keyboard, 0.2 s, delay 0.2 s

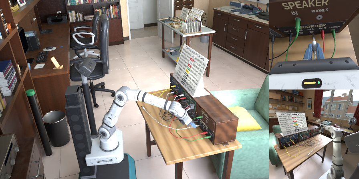R 342 1019 1349, 62 77 14, 23 0 -97, 12. Camera 1862, -3 47 88, 100 7 0

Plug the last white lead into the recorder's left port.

> d6 f10 w6 x12
